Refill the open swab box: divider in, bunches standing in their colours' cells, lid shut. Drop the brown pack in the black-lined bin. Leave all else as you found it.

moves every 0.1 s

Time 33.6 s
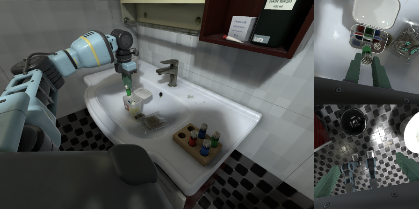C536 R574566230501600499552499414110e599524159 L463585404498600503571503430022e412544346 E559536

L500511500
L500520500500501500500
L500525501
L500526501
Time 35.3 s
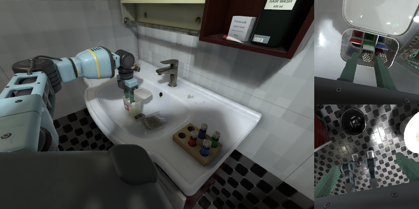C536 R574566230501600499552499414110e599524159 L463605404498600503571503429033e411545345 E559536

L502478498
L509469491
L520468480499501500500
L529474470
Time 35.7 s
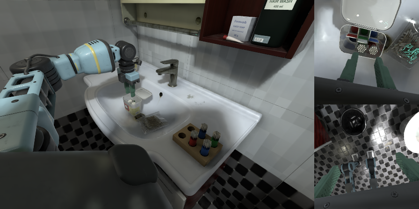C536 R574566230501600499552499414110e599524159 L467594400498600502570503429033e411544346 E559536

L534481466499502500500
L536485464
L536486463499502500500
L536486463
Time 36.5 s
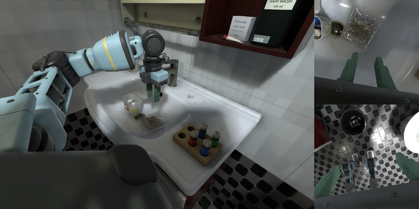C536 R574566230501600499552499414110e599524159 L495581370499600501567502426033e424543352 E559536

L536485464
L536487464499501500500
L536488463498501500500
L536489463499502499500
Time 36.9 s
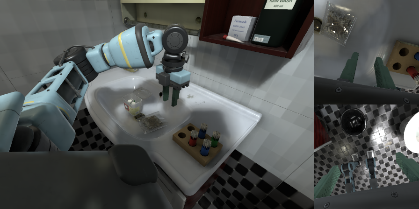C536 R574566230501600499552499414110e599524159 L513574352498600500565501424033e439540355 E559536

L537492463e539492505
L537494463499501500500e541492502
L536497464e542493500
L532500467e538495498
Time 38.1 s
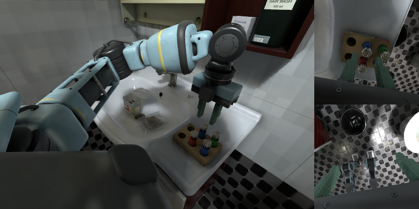C536 R574566230501600499552499414110e599524159 L536572329499600499564500423033e467536355 E559536

L501518501
L501519501
L500514500
L499508500
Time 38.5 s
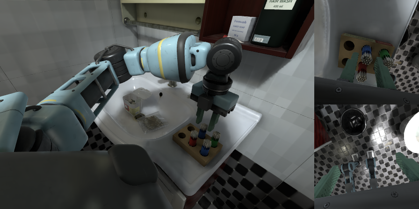C536 R574566230501600499552499414110e599524159 L537579329499600499564500423033e466539356 E559536

hold
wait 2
L501500500500500500487
hold
L500500500
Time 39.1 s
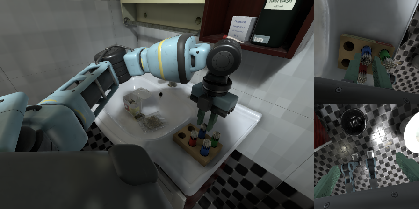C536 R574566230501600499552499414110e599524159 L537580329499600499564500423022e466540356 E559536

hold
L500492500
L500478500
L495468505
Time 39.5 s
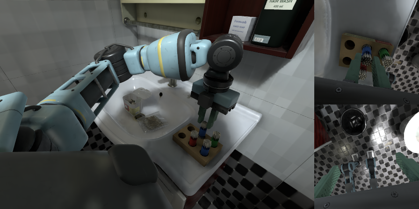C536 R574566230501600499552499414110e599524159 L537576329499600499564500423022e467538355 E559536

L486467514e486486500
L476477524500499500500
L468493532
L465505536501499500500
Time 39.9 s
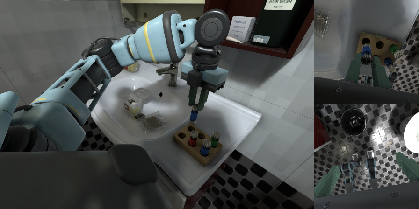C536 R574566231501600500552499414110e599524159 L527566338499600499565500424022e457535356 E559536

L464509537501498500500
L463509537
L463508537501499501500
L464508537501499501500
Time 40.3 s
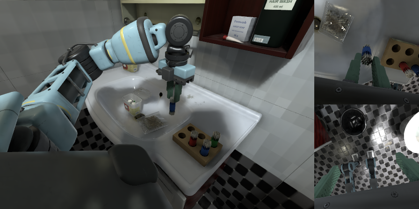C536 R574566230501600499552499414110e599524159 L512570354499600500566501425022e439540355 E559536

L464508537501498500500
L464508537
L464508537501499500500
L464509537501499501500
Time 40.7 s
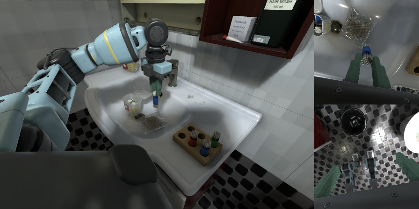C536 R574566230501600499552499414110e599524159 L498573368499600501568501426022e425542352 E559536

L463509537501498501500
L464508536
L464508536501499500500
L464508537501499500500
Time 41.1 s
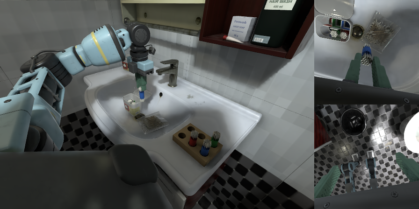C536 R574566230501600500552499414110e599524159 L480577386499600501569502428022e416543348 E559536

L464509537
L464510536501499501500
L466511535
L470512531501499500500
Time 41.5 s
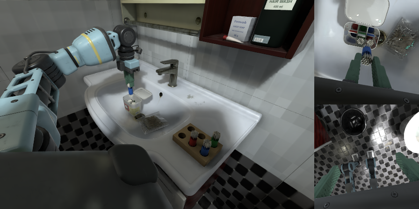C536 R574566230501600499552499414110e599524159 L465581402498600502570503429022e413543346 E559536

L476511525
L484507516
L493503507
hold
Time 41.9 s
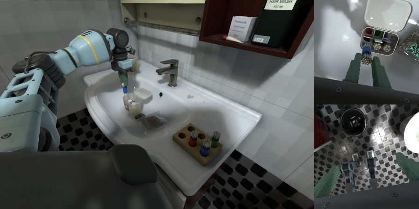C536 R574566230501600499552499414110e599524159 L457585409499600502570503429022e413543346 E559536

hold
L501510500500500501500
L500521501
L500526501
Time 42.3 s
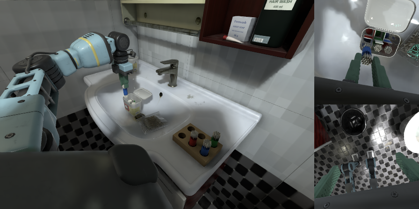C536 R574566230501600499552499414110e599524159 L457589409497600502570503429022e413543346 E559536

L500526500
L500526500
L499525501
L499521501
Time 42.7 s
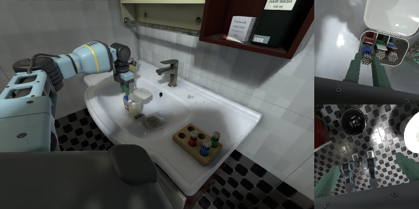C536 R574566230501600499552499414110e599524159 L457599409497600502570503429022e412544346 E559536

L500516500
L500509500
hold
hold
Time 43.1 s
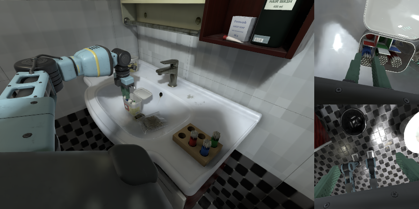C536 R574566230501600499552499414110e599524159 L457605410498600502570503429022e412544346 E559536

hold
L500500500500500500511
hold
hold
hold
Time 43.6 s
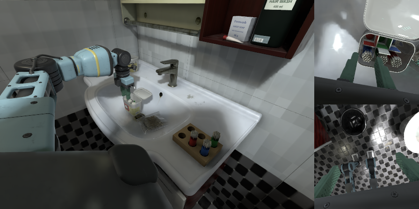C536 R574566230501600499552499414110e599524159 L457605410498600502570503429033e412544346 E559536

L501491498
L503476496
L510467488
L520469475499500500500
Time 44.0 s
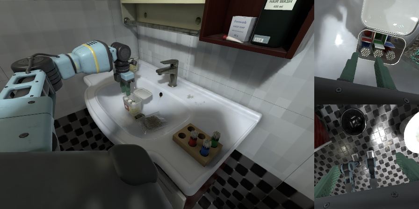C536 R574566230501600499552499414110e599524159 L458598408498600502570503429033e412543346 E559536

L528476465499501500500
L532482460499502500500
L533485458
L534487457499501500500
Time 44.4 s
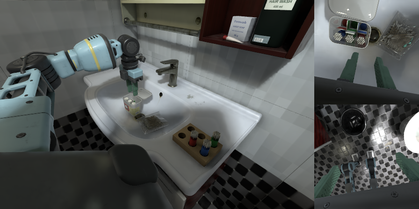C536 R574566230501600499552499414110e599524159 L472587391498600502569503428033e411543345 E559536

L535487457499502499500
L535487457
L534487457498501499500
L534487457498502500500
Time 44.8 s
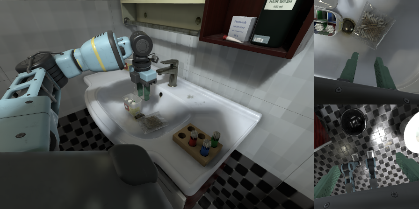C536 R574566230501600499552499414110e599524159 L487582372498600501568502426033e416543348 E559536

L534487457499502500500
Re499500500 L534487457e528498511
L534487458499501499500
L534486458499502499500
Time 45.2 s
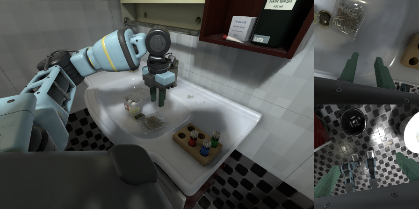C536 R574566230501600499552499414110e599524159 L502576354499600501566501425033e428543353 E559536

L534489457498502500500
L535491456
L535494457
L534497457
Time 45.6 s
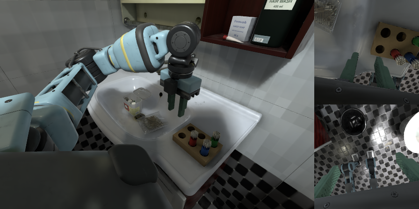C536 R574566230501600499552499414110e599524159 L516572335499600499565500424033e447542356 E559536

L530499461499501499500e541494500
L525501468e533492498
L516501480e521494498
L507501492500500500500e509497499
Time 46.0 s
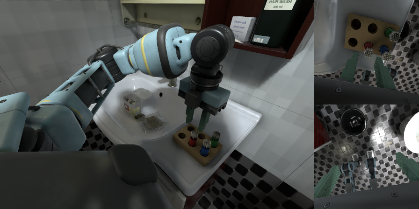C536 R574566231501600499552499414110e599524159 L527572321499600499564500423033e462540356 E559536

hold
hold
hold
L500500500
L500502500
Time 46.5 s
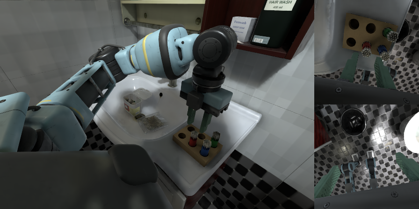C536 R574567231501600499552499414110e599524159 L527572321499600499564500423033e462540356 E559536

L500509500
L500517501
L500519501
L500515500
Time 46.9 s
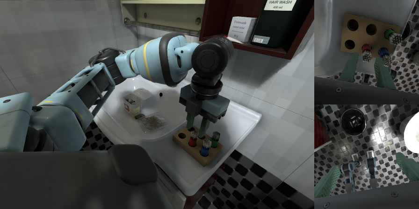C536 R574567231501600499552499414110e599524159 L527577321499600499564500423033e461542356 E559536

L500508500
hold
hold
hold
L500499500500500500487
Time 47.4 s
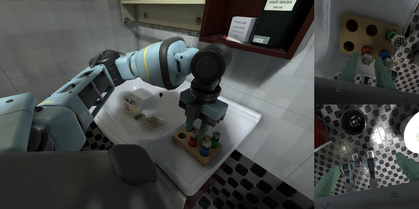C536 R574567231501600499552499414110e599524159 L527580321499600499564500423033e461543356 E559536

hold
L500500500
hold
L500492500
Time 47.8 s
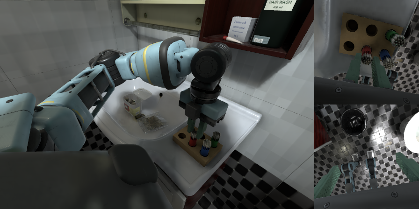C536 R574567231501600499552499414110e599524159 L527580321499600499564500423022e461543356 E559536

L500478500
L496469506
Re500500499 L489467516501499500500e486482500
L480477528e471484500
